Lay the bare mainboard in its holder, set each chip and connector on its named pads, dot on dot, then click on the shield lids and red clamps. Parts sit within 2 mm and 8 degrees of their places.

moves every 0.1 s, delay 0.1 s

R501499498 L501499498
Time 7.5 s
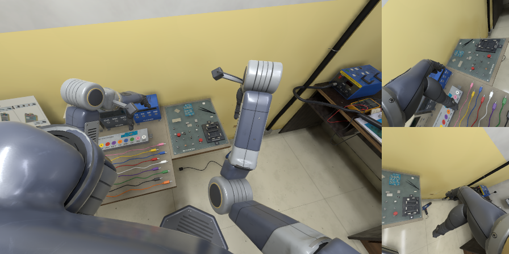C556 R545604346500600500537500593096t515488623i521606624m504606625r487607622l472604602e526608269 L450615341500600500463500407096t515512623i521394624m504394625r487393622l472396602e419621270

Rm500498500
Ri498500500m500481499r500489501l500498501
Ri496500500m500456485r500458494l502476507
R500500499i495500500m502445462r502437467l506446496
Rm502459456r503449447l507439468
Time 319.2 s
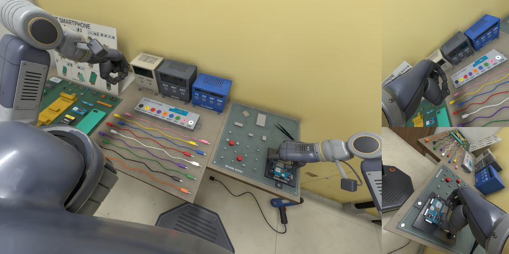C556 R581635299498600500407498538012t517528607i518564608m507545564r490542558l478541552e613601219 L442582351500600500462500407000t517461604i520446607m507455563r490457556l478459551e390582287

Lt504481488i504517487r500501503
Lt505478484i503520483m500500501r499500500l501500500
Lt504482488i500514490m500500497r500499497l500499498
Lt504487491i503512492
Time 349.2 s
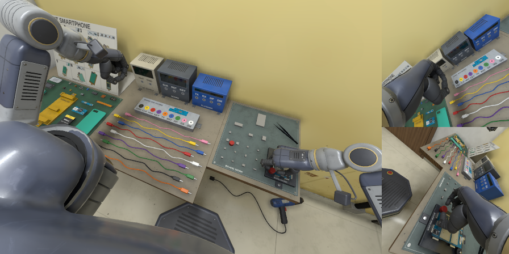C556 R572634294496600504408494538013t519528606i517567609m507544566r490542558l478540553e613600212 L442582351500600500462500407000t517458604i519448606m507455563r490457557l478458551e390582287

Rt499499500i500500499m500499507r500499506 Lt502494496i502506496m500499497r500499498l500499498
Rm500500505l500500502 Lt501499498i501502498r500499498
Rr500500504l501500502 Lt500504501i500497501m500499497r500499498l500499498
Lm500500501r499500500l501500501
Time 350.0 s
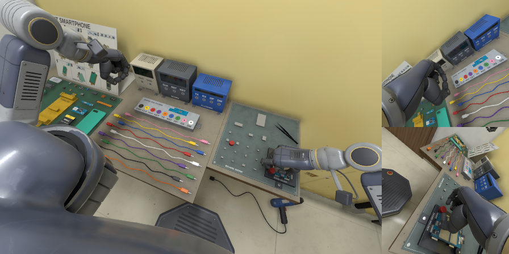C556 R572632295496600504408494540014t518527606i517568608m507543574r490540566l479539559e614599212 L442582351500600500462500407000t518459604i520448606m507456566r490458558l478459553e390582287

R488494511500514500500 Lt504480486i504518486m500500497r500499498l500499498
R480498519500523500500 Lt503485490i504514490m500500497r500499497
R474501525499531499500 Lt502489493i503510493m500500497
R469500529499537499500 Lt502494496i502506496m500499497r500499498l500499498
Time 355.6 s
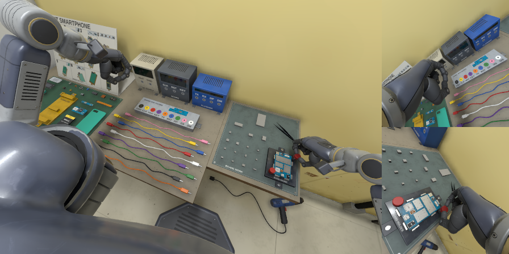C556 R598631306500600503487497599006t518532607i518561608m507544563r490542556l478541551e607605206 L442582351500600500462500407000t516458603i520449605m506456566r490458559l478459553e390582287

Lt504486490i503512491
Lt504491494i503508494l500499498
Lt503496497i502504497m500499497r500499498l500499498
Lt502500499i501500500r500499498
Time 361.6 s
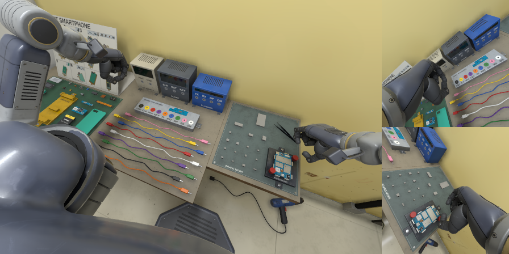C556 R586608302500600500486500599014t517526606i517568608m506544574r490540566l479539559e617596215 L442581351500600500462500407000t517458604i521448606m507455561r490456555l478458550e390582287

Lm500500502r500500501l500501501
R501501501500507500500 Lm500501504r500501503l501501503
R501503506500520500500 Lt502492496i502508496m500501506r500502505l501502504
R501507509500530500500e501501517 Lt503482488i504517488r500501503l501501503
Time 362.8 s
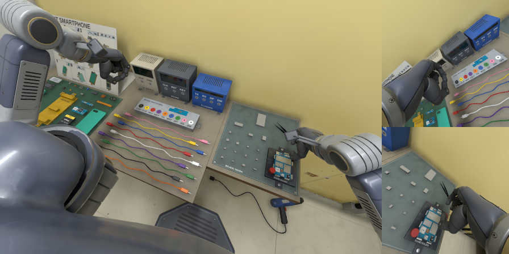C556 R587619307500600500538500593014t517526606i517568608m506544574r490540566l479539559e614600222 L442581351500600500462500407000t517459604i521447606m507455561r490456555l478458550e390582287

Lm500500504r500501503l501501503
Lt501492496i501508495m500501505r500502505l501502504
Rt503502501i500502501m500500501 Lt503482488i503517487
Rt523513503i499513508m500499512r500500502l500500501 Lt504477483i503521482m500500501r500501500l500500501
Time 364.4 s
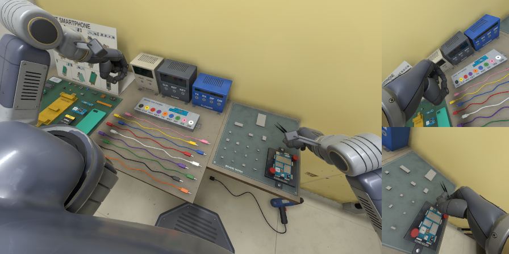C556 R587619307500600500538500593000t533557586i516556627m506545585r489541580l474542579e614600221 L442581351500600500462500407000t516458603i520449605m507455562r490457556l478459551e390582287

Rt490488496l504497481 Lt505483484i506515486
Rt496497498i501497499m500500494r500500495l501500494 Lt505484485i506514487
R500499499500499500500t498498499i501497499 Lt504487488i505512490m500499498r500499498l500499499
R500499499501496500500t498498498i501496499 Lt503490492i504508493m500499497l500499498
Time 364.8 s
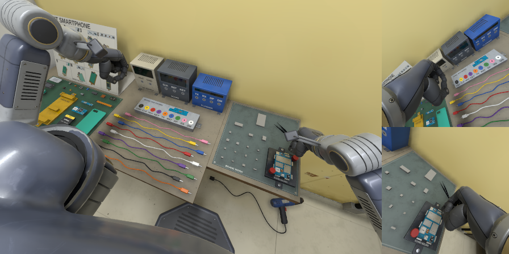C556 R587619307500600500537500593000t523546582i517551625m506544575r490540567l478539560e614600221 L442581351500600500462500407000t516459602i520449604m507455562r490457556l478458550e390582287

R501500500501490500500i500496499 Lt502494495i503504497r499499498
R500500501500483500500t499499499i500497499 Lt501499498i502500500m500499498r499499498l500499498
R501500501500475500500 Lt501503501i501496502m500499498
R502500502500468500500 Lt500506503i498493505m500500501r500499499l500499500
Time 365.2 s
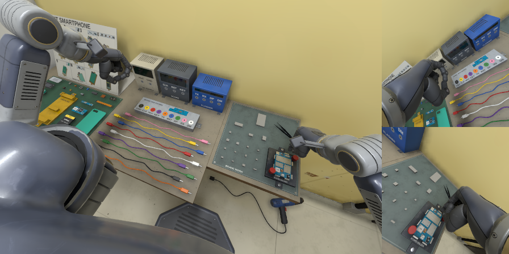C556 R587619308500600500512500599000t521544580i517546624m506544574r490540566l478539560e615599217 L442581351500600500462500407000t517460601i522448604m507454559r490456554l477457548e390582287

R502499502500462500500 Li498494504m500501504r500501502l501501503
R501499503500458500500 Lt501494498i501506497m500502506r500502505l502502505
R501500503501457500500 Lt503482489i503518487m500502505
R501500503501456501500 Lt504476484i503522482m500501502r500500502l501501502
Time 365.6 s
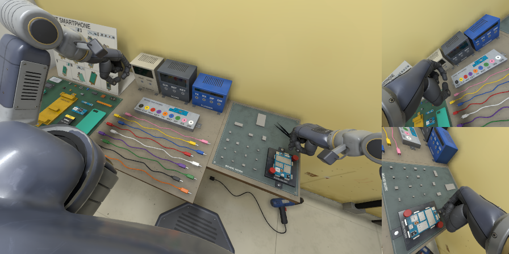C556 R587619310501600500453500588000t521544580i518546624m506544574r490540566l478539560e618594217 L442581351500600500462500407000t517459602i522448604m507456564r490458558l478459552e390582287

R501499503500457501500e509485526 Lt504481487i503516488m500499499r500499498l500499499
R500499503500459500500 Lt504485490i504513491m500500497l500499498
R500500502501463500500 Lt503490493i503509494m500500497
R500503501501469500500 Lt502494496i502506497m500499497r500499498l500499498
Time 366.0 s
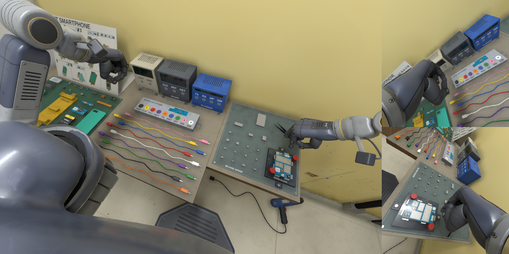C556 R588619311500600500411500545000t521544580i518546624m506544574r490540566l478539560e621588229 L442582351500600500462500407000t516458603i519448605m507456562r490457556l478458551e389582287

R501506501500478500500 Lt502499499i502501500m500499497r500499498
R500510500500486500500e500496513 Lt500503501i500497502r500499498l500499498
R500512499500492500500 Lt500504502i498495503m500500501r499500500l500501500
R500513499 Lm499501504r500501502l501502503
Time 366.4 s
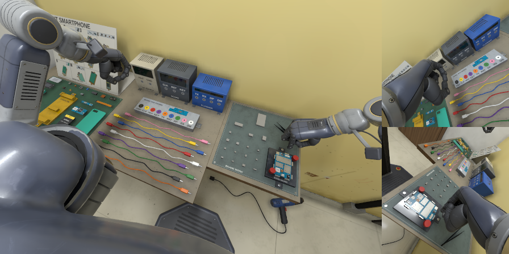C556 R588623312499600500402499522000t521544580i518546624m506544574r490540566l478539560e621587235 L442581351500600500462500407000t517461604i521446607m507455560r490456554l478457549e390582287

R500512499 Lt501493497i501507496m499501506r500502504l501502504
R500508499 Lt503482488i503518487
R501504499 Lt504477483i503522482m500500501r500500501l501500501
Lt503482487i502516488m500500497r500499498l500499498
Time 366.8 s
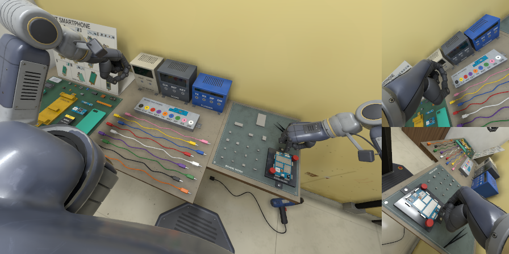C556 R588627312499600500402499521000t521544580i518546624m506544574r490540566l478539560e620589235 L442581351500600500462500407000t516458603i520449605m506456565r490458558l478459553e389582287

R500500499 Lt503486491i503512491
Lt503491494i503508494r500499498
Lt502495497i502504497m500499497r500499498l500499498
L501500498t501500500i501500500r500499498
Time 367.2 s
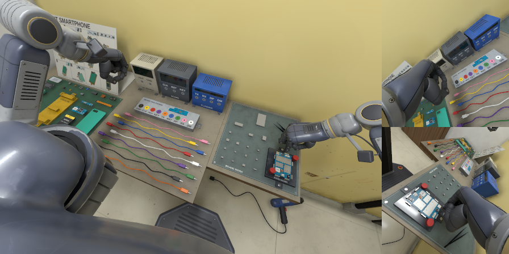C556 R588627312499600500402500522000t521544580i518546624m506544574r490540566l478539560e620589235 L442581351500600500462500407000t516458603i519448606m506455562r490457556l478458550e389582287

L504500497t501504501i500497502
L509501495i499497502m500500503r500500501l501501502
L516503492m500501505r500501503l501502503
L523504489t502492496i502507495m500501506r500502505l501502504
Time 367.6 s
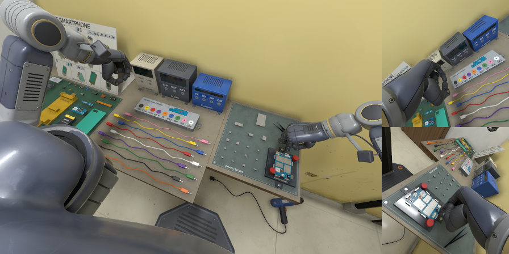C556 R588627312499600500402500522000t521544580i518546624m506544574r490540566l478539560e620589235 L446582349500600500462500407000t517462604i520446607m506455563r490457556l478459551e390582288

L530505486500501500500t503482489i503517488r500501503e504497511
L537507483500502500500t504477484i503521483m501500500r499500500l500500501e507495516
L544509481500503501500t504482488i502516489m500500497r500499497l500499498e510494524
L549510479501504501500t504486491i503512491e515492531
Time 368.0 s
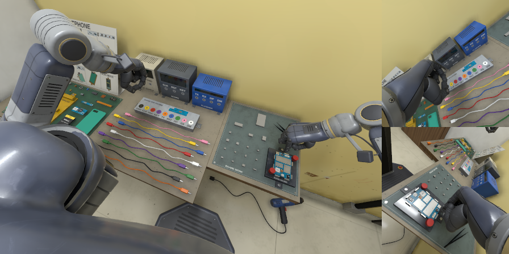C556 R588627312500600500402500522000t521544580i518546624m506544574r490540566l478539560e620589235 L462586342499600500460500408000t516458604i520449606m507456565r490458558l478459553e393581295

L555511476501506501500t503490494i503508494m500500497l500499498e521490539
L561514473501508502500t503495497i502504497m500499497r500499498l500499498e531488548
L565515471502511502500t502500499i501500499r499499498l500499498e543486552
L566516470503513502500t501503501i500496501m500499498r499499498e554487551
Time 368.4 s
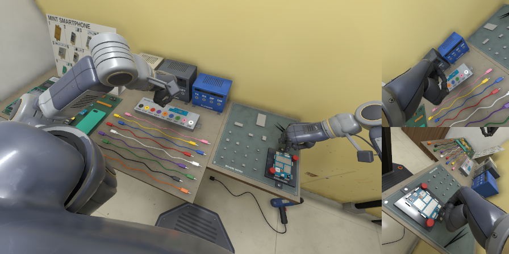C556 R588627312500600500402500522000t521544580i518546624m506544574r490540566l478539560e620589235 L488592331496600503449500414000t517458604i521448606m506455561r490456555l478458550e407575316

L566517470503516503500t500503501i499497502m500500502r500500501l501500501e561489547
L565518471504518503500m500501504r500501503l501501503e565491538
L563518471505520503500t502492496i502508496m500501506r500502505l501502504e565494528
L561518471506523503500t504482488i504517487e563497518
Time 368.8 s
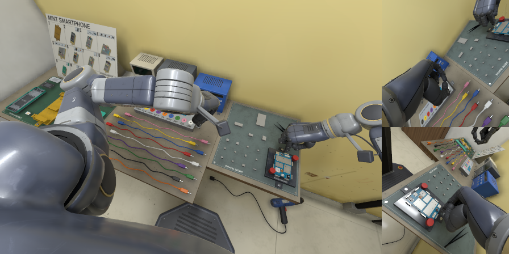C556 R588627311499600500402499522000t521544580i518546624m506544574r490540566l478539560e619589235 L517600319492599510428502431000t517460604i521447607m506456565r490458558l478459552e435570333

L559519472507525502500t504478483i503520482m500500501r500500501l500500501e557498510
L558520473507527502500t504482487i502515488m500500497r500499497l500499498e552500504
L556521474508530502500t504486490i503512491r500499497e545502500
L552521475509531500500t503491494i503508494m500500497l500499498e536503497
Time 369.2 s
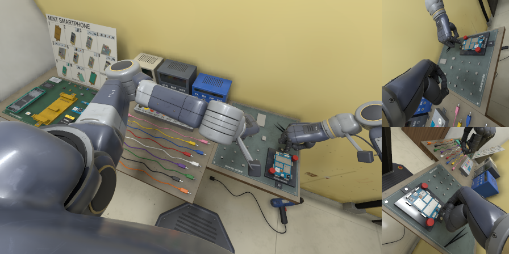C556 R588627311499600500402499522000t521544580i518546624m506544574r490540566l478539560e619589235 L543609308494597524406503466000t516458604i519449606m506456564r490457557l478459551e460569336

L547520477509531499500t503495497i502504497m500499497r500499498l500499498e528504496
L541518480509530498500t502500499i501500500r500499498e521504496
L536516483508528497500t502504501i501496502m500499498r500499498e514504497
L530515486507526497500m500500502r500500501l501501501e510503497
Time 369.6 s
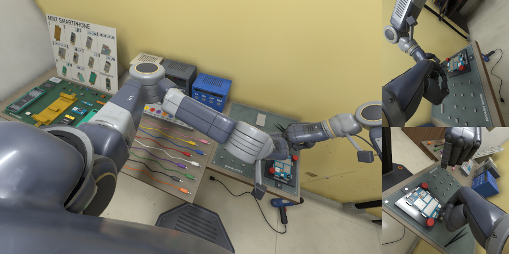C556 R588627311499600500402499522000t521544580i518546624m506544574r490540566l478539560e619589235 L562617299509593536401506510000t517459603i521447606m506455561r490456555l478458550e471570334

L525513489506523497500m500501504r500501503l501501503e507501498
L520510492505519497500t501492496i501508495m500501506r500502504l501502504
L516507494503515497500t503482488i503517487m500501504l501501503
L511507496502512497500t504477484i503521483m500500501r500501500l501500500
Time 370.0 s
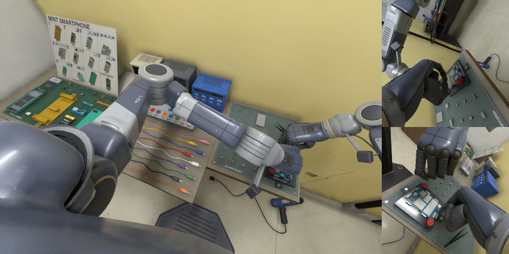C556 R588627311499600500402499522000t521544580i518546624m506544574r490540566l478539560e619589235 L573622295524589539408507539000t517458603i522449605m506456566r490458559l478460553e475570333

L507507498502508498500t503482487i502516488m500500497r500499497l500499498
L505509500501504499500t503486491i503513491
L505513502t503490494i503509494m500500497l500499498
L505515503t502495497i502505497m500499497r500499498l500499498
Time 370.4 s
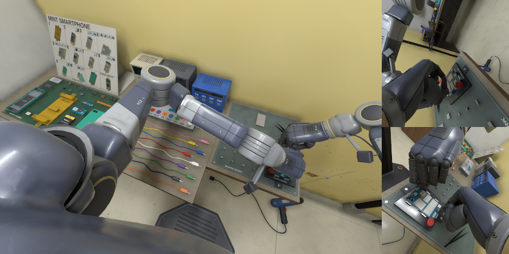C556 R588627311499600500402499522000t521544580i518546624m506544574r490540566l478539560e619589235 L576627295528588538412508547000t516458604i519448606m507456563r490457556l478459551e476572332

L505515503t501500500i501500500r500499498
L504513503t501504501i500497501m500499498l500499499
L502510502m500500502r500500501l500500501
L501505501m500501504r500501503l501501503
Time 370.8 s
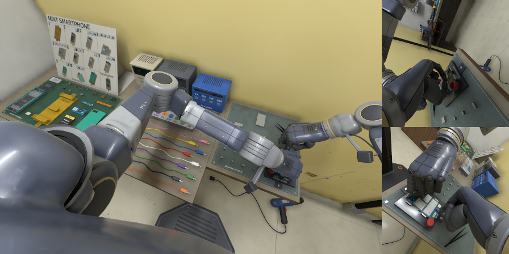C556 R588627311499600500402499522000t521544580i518546624m506544574r490540566l478539560e619589235 L579633296528588538412508547000t517461604i520446607m507455561r490456555l478457550e477576331

Lt502492496i502508496m500501505r500502505l501502504
L499500499t503481488i504517488r500501503
Lt504477483i503520483m500500501r499500500l500500501
Lt503482487i501515489m500500497r499499497l500499498
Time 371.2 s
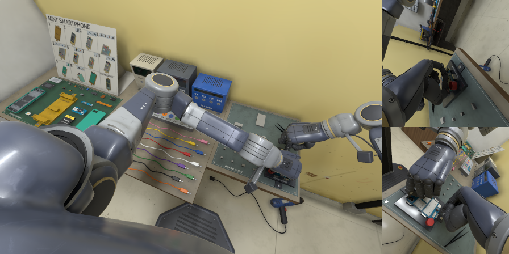C556 R588627311499600500402499522000t521544580i518546624m506544574r490540566l478539560e619589235 L579634296528588538412508547000t516458603i520449605m507456566r490458559l478459553e477576331

Lt504486490i503512491
Lt504491494i503508494l500499498
L498499500t503495497i502504497m500499497r500499498l500499498
Lt502500499i501500500r500499498
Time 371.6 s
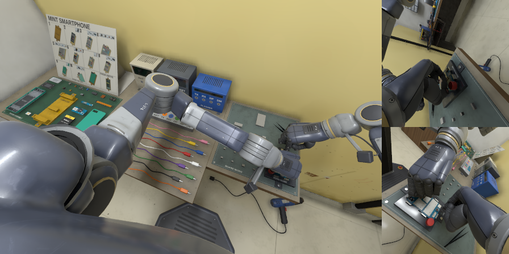C556 R588627311499600500402499522000t521544580i518546624m506544574r490540566l478539560e619589235 L579634296528588538412508547000t516458604i519449606m507455562r490457556l478458551e477576331

Lt502504501i501496502r500499498l500499498
Lm500500502r500500501l501501501
Lt500502501m500501504r500501503l501502503
Lt501492496i501508495m500501505r500502505l501502504
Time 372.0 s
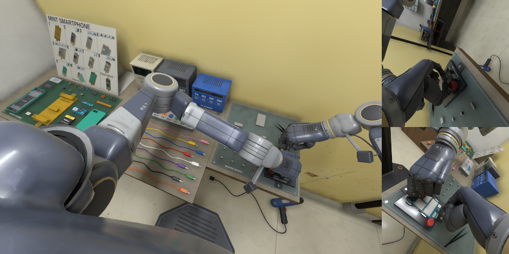C556 R588627311499600500402499522000t521544580i518546624m506544574r490540566l478539560e619589235 L579634296528588538412508547000t517461604i520445608m507455563r490457556l478458551e477576331

L499501500t503482488i503517487r500501503
L499502500t504477483i503521482m500500501r500500501l501500500e500498501
L499503500t504482487i502516488m500500497r500499497l500499498
L499502500t504486491i503513491
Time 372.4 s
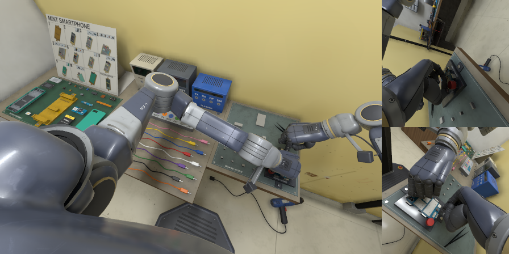C556 R588627311499600500402499522000t521544580i518546624m506544574r490540566l478539560e619589235 L579634296528588538412508546000t516458603i520448606m507456565r490458558l478459552e477576331

Lt503490494i503509494l500499498
L498500499t502495497i502505497m500499497r500499498l500499498
Lt502500500i501500500r500499498
L499500499t501503501i500497501
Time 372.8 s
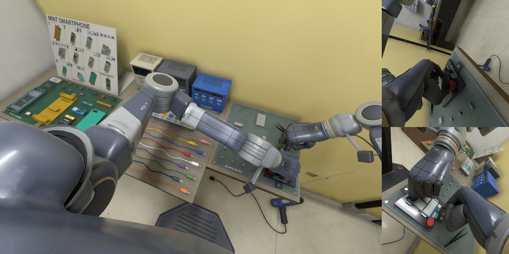C556 R588627311499600500402499522000t521544580i518546624m506544574r490540566l478539560e619589235 L579635296528588538412508547000t517458604i521449606m507455561r490457555l478458550e477576331

Lt501503501m500500502r500500501l501501501
Lm500501504r500501503l501501503
Lt501497498i501504498m500501506r500502504l501502504
R498501499 Lt503486491i503514491r500501504
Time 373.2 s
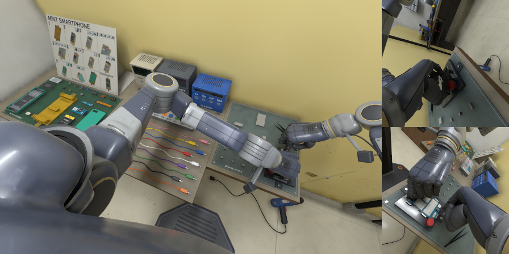C556 R588627311499600500402499522000t521544580i518546624m506544574r490540566l478539560e619589235 L579635296528588538412508547000t517460604i520446606m507456565r490458557l478459552e477576331

R497503497 Lt505478484i505520484m500500501r500500501l500500501
R497507496 Lt504479485m500499497r500499498l500499499
R497509497 Lt504484489i504515489m500500497l500499498
R498508498 Lt503488492i503511492m500500497r500499498l500499498
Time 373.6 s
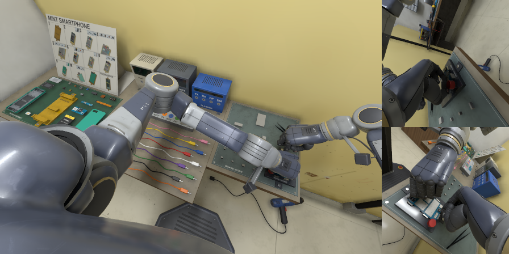C556 R587630311499600500402499522000t521544580i518546624m506544574r490540566l478539560e618591233 L579635296528588538412508547000t516458604i519448606m507455564r490457557l478459552e477576331

R499505499 Lt502493495i502507495m500500497r500499498l500499498
R499502499 Lt502497498i502503498r499499498l500499498
Lt501502501i501498501m500499497r499499498l500499498
Lt501503501i501497501m500499500l501500500
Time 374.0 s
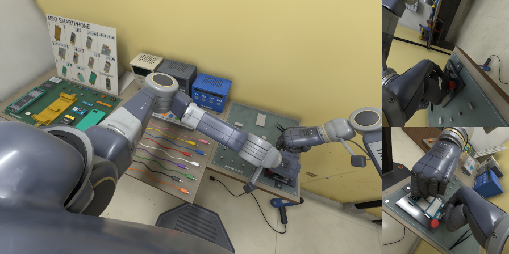C556 R587632310499600500402499522000t521544580i518546624m506544574r490540566l478539560e618592233 L579635296528588538412508547000t517459604i521448606m507455561r490456555l478457550e477576331

Lm500500503r500501502l501501502
Lt501499499i500502499m500501506r500502504l501502504
Lt502488492i502512492r500502504
Lt504479485i504520484r500501502
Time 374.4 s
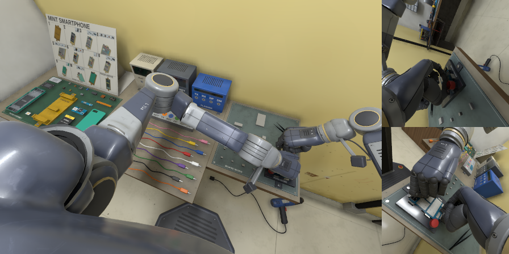C556 R587631310499600500402499522000t521544580i518546624m506544574r490540566l478539560e618592233 L579635296528588538412508547000t517459603i520448606m507455565r490458558l478459553e477576331

Lm500500498r500499498l500499499
Lt504484489i504514489l500499498
Lt503488493i503511493m500500497
Lt502493496i501507496m500500497r500499498l500499498
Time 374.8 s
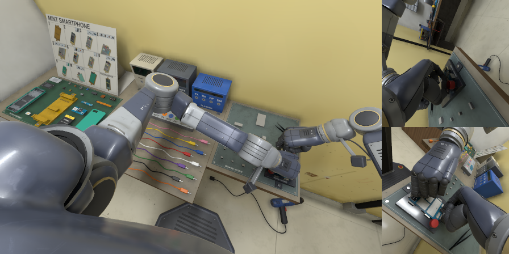C556 R587631310499600500402499522000t521544580i518546624m506544574r490540566l478539560e618592233 L579635296528588538412508547000t517458603i519448606m507455563r490457557l478458551e477576331

R498499500 Lt502498498i502503498r500499498l500499498
Lt501503501i501498501m500499497r500499498
Lt500504501i500497501m500499500r500500499
Lt500503501m500500503r500501502l501501502
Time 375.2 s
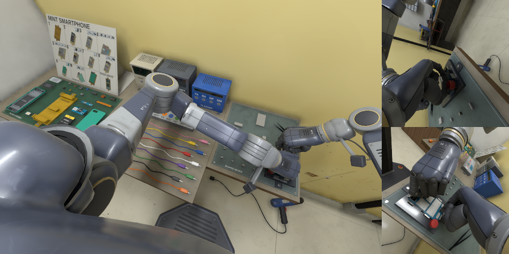C556 R587631310499600500402499522000t521544580i518546624m506544574r490540566l478539560e618592233 L579635296528588538412508547000t517460604i521446606m507455560r490456555l478457550e477576331

Lt502493496i501507496m500501506r500502504l501502504
Lt503483489i503516488
R498500499 Lt505478484i504520484m500500501r500500501l501500501
R499501499 Lt504482488i502515489m500500497r500499497l500499498
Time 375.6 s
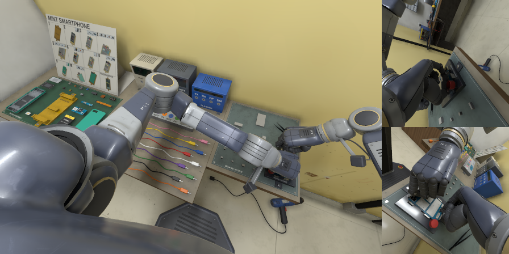C556 R587631310499600500402499522000t521544580i518546624m506544574r490540566l478539560e618592233 L579635296528588538412508547000t516458603i520449605m507456566r490458558l478459553e477576331

R499501499 Lt504486491i503512491r500499497
Lt504491494i503508494m500500497l500499498
R498500500500503499500 Lt503495497i502504497m500499497r500499498l500499498
R498500500500505499500 Lt502500500i501500500r500499498
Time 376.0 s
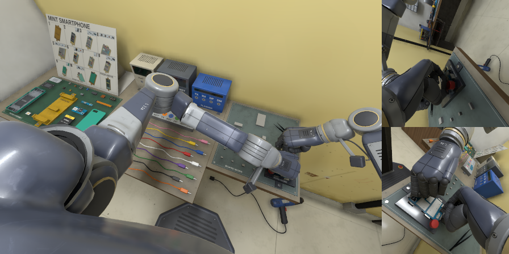C556 R587632310500600500403500523000t521544580i518545624m506544574r490540566l478539560e618592233 L579635296528588538412508547000t515458603i519449606m507455562r490457555l478458550e477576331

R498500500500506500500 Lt502504502i501497502l500499499
R498500499500507500500i500503501 Lt501504501i499497502m500500502r500500501l501501502
R498500499501506500500i500502501 Lt501503501m500501505r500501503l501502503
R498499500501504500500 Lt502492496i501507495m500501506r500502505l501502504
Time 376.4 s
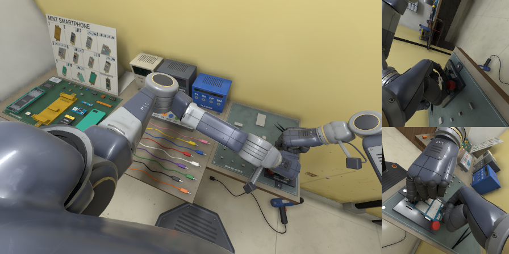C556 R586632310500600501405500532000t521544580i518546624m506544574r490540566l478539560e617594230 L579635296528588538412508547000t517461604i520446607m507455563r490457556l478458551e477576331

Ri499503501 Lt503482489i503517488
Ri499503501 Lt505477483i504520483m499500500r500500501l500500501
R498499499i499503501 Lt504482487i503516488m500500497r500499497l500499498
R498497499 Lt504486491i503512491r500499497
